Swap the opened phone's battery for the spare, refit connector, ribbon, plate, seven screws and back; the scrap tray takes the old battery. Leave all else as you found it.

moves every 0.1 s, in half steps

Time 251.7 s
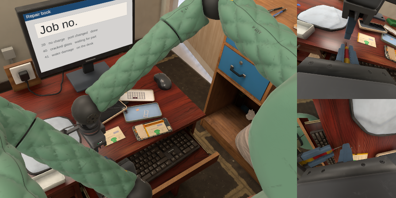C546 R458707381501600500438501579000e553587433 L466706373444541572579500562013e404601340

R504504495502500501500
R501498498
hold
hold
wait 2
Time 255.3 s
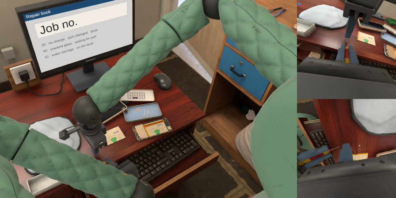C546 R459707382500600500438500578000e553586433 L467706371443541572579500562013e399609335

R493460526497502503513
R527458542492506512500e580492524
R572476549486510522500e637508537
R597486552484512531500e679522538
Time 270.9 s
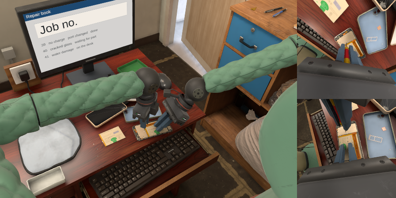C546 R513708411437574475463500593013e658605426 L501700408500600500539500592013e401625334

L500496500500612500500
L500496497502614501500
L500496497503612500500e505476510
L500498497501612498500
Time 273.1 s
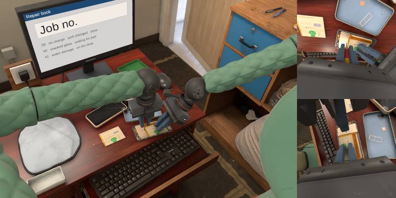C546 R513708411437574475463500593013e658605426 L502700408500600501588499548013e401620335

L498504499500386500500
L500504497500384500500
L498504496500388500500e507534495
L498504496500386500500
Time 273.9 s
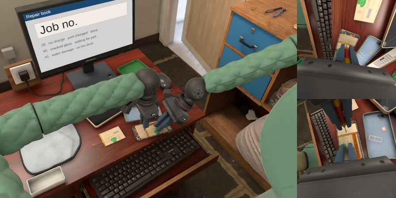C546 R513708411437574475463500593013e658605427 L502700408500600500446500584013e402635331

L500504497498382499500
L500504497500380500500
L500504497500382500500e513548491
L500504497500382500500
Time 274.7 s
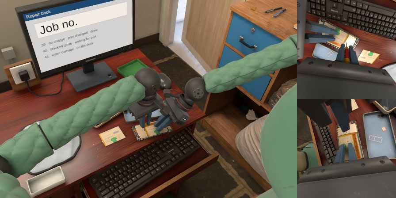C546 R513708411437574475463500593013e658605427 L502700408500600500425500434013e407654326

L500504497500382497500
L500502497500402500500e523546488
L500496497500446500500
L500494497498506499500
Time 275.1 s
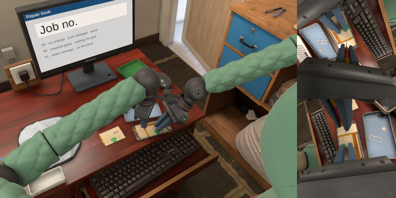C546 R513708411437574475463500593013e657605427 L502700408500600500470500405013e410662323

L498494496500564500500
L497494497500602500500
L498496499500616500500e482446521
L500496497500618500500
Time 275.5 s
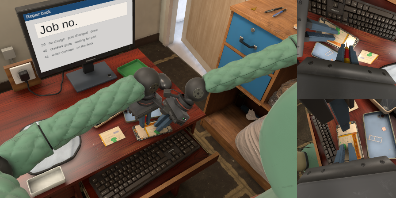C546 R513708411437574475463500593013e658605427 L501699408500600500414500449013e407654325

L500496497500620500500
L500496497500616500500
L498496499500618500500e493452518
L498496499500620500500
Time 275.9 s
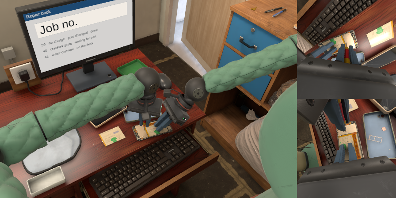C546 R513708411437574475463500593013e658605426 L502699408500600500402500522013e404644328

L498496499500616500500
L500498497500616500500
L498498499500614500500e497460516
L498498499500612500500
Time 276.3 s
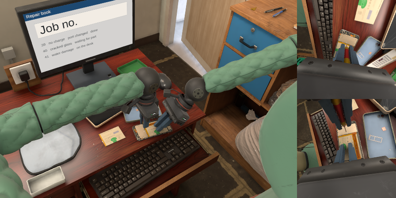C546 R513708411437574475463500593013e658605427 L501699408500600500452500588013e402635331

L498496499500612500500
L500496497500612500500
L500498497501614498500e502468513
L501498498501614498500
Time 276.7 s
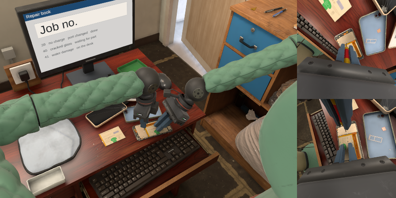C546 R513708411437574475463500593013e658605426 L501699408500600500532500595013e401627333

L500496500500612500500
L501496498502612501500
L500498497502614501500
L500498497501614498500e504472511
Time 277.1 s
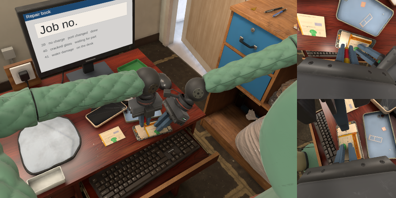C546 R513708411437574475463500593013e658605427 L501699408500600501595500532013e401621335

L500498497500612500500
L498494499500608500500
L500498497500576500500
L498500499500532500500
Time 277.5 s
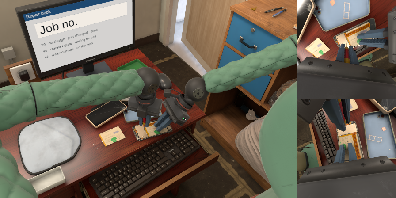C546 R513708411437574475463500593013e658605427 L501699408500600500595500469013e401616336

hold
L501500498
hold
L500500497502500501500
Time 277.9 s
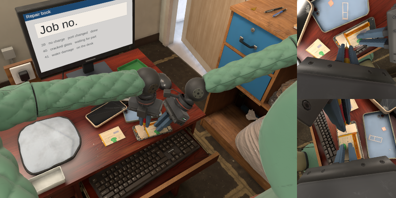C546 R513708411437574475463500593013e658605426 L502700408500600500595500468013e402616336

hold
hold
hold
L498502499500454500500
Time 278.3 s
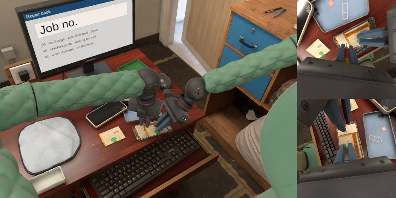C546 R513708411437574475463500593013e658605427 L502700408500600501596500471013e401616336

L498504499500408500500e504528498
L497504497500388500500
L497504497500388500500
L497504497500386500500e505538494
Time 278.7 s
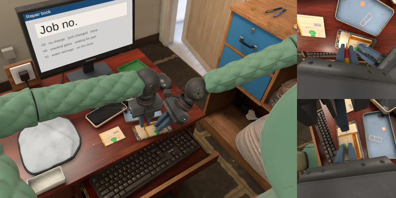C546 R513708411437574475463500593013e658605427 L502700408500600501588500548013e401622335

L497504497500388500500
L500504497500384500500
L500504497500386500500e508538497
L500504497500386500500
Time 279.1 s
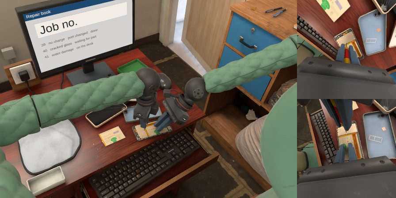C546 R513708411437574475463500593013e657605427 L501700408500600501524500597013e401628333

L498504496500386500500
L498504496500388500500
L498504496500388500500e509542492
L500504497498384499500
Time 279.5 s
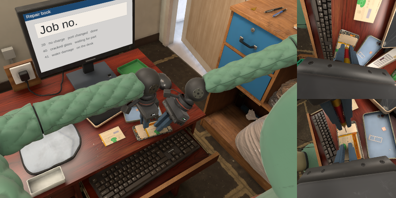C546 R513708411437574475463500593013e658605427 L501700408500600501446499584013e402636331

L500504497498382499500
L500504497500380500500e513548491
L500504497500382500500
L500504497500382500500
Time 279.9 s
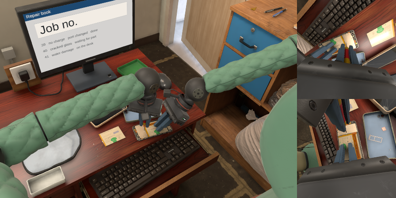C546 R513708411437574475463500593013e658605427 L502700408500600500401500513013e404645329

L500504497500380500500e517554486
L500504497501382498500
L500504497501382498500e520552486
L500504497500382500500
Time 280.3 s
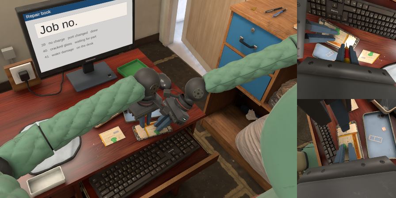C546 R513708411437574475463500593013e657605427 L502700408500600500425500434013e407655325

L498504499498382499500
L498502499500402500500e525548490
L500496497500448500500
L500494497500506500500
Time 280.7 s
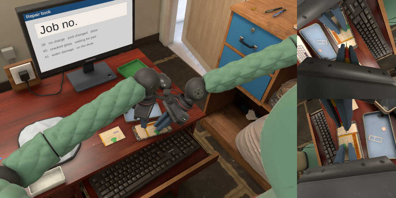C546 R513708411437574475463500593013e658605427 L502700408500600500470500405013e411663323

L500492497500564500500
L497494497500602500500e481450518
L498496496500614500500
L498496499500618500500
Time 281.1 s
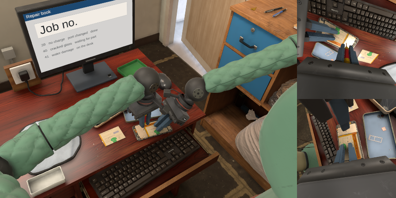C546 R513708411437574475463500593013e658605427 L501699408500600500420500440013e407655325

L500496497500618500500e487450518
L498496499500618500500
L500498497500618500500
L500498497500620500500
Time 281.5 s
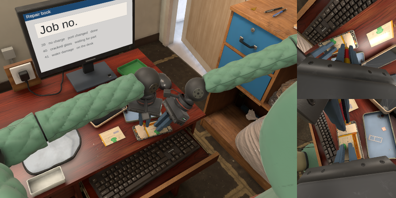C546 R513708411437574475463500593013e658605427 L501699408500600500405500532013e404645328

L498496499500616500500e494458516
L498496499500616500500
L498498499500614500500
L500498497500614500500e498462514
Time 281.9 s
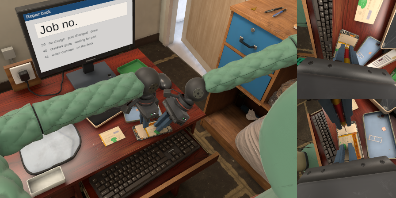C546 R513708411437574475463500593013e658605427 L501699408500600500461500592013e402636331

L500496497500612500500
L498496499500612500500
L498498499500612500500
L500496500501612498500e502470513
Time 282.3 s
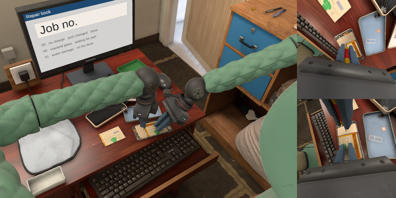C546 R513708411437574475463500593013e658605427 L501699408500600500542500591013e401628333

L501498498501610498500
L501496498502612501500
L500498497502612501500
L500496497500612500500e504472511
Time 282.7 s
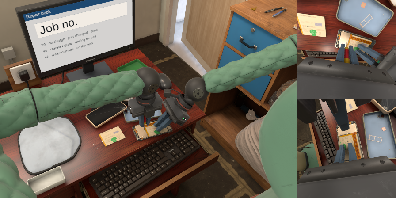C546 R513708411437574475463500593013e658605426 L501699408500600501591500542013e401622335

L500498497500612500500
L501496498501608498500
L500498497500578500500
L500500497500532500500
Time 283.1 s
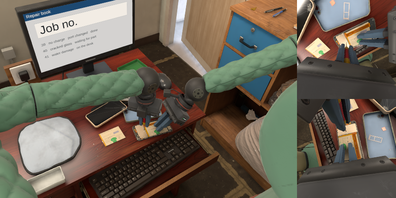C546 R513708411437574475463500593013e658605427 L501699408500600500595500469013e401617336

hold
L498500499500500500500
L498500499
L500500497500500503500
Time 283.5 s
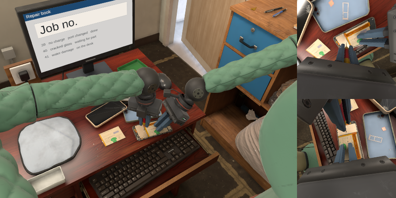C546 R513708411437574475463500593013e658605427 L501700408500600500595500468013e401617336

hold
hold
hold
L498498499500500497500
L498496499
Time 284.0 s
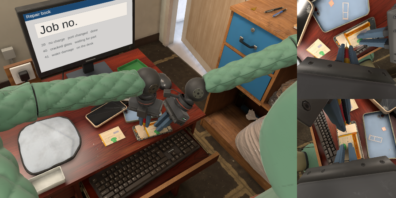C546 R513708411437574475463500593013e658605427 L501700408500600500595500468013e402617336

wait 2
L500498497
hold
L500500497502500501500
L501500498
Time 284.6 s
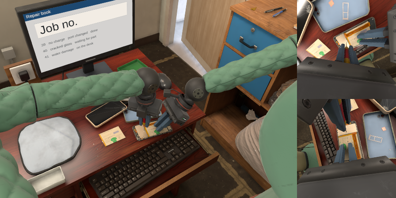C546 R513708411437574475463500593013e658605427 L501700408500600501595500468013e401617336

hold
hold
L500500497
L500500497500500500500
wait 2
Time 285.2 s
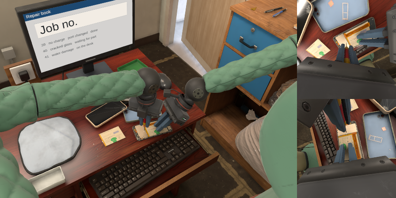C546 R513708411437574475463500593013e658605427 L502700408500600501595501468013e402617336

L498502499500454500500e504514501
L497504497500408500500
L497504497501390498500
L497504497501388498500e502534494
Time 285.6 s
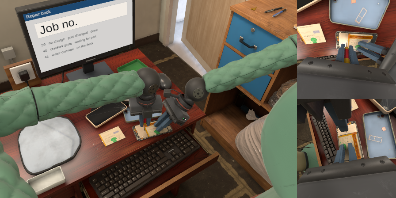C546 R513708411437574475463500593013e657605427 L502700408500600501595500530013e401620335

L498504499500386500500
L498504499499388502500
L500504497500386500500
L498504496500386500500
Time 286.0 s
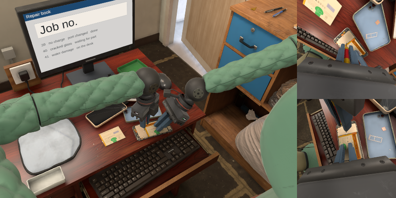C546 R513708411437574475463500593013e658605427 L501700408500600500544500590013e401627334

L498504496500384500500e507538492
L500504497500386500500
L500504497500386500500
L500504497500386500500
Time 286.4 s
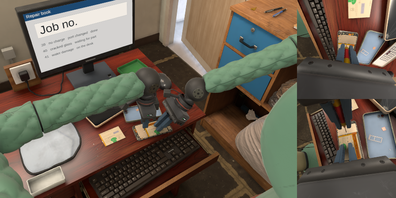C546 R513708411437574475463500593013e657605427 L501700408499600500464500593013e402634332

L500504497500384500500e511546491
L500504497500382500500
L500504497501382498500
L500504497501380498500e513550488
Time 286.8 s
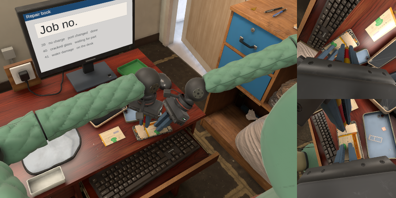C546 R513708411437574475463500593013e657605427 L502700408500600500406500534013e404643329

L500504497500382500500
L500504497500382500500
L500504497501382498500e519554484
L498504499501380498500
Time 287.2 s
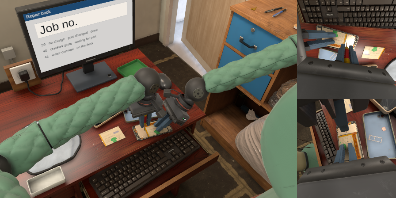C546 R513708411437574475463500593013e657605427 L502700408500600500413500452013e406653326

L498504499500382500500
L500504497500378500500e529560485
L500500497500404500500
L500490497500446500500
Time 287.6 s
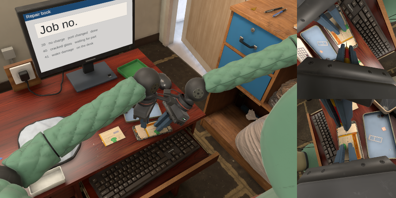C546 R513708411437574475463500593013e657605427 L502700408500600500469500405013e411664323

L500484497
hold
hold
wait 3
L498502499
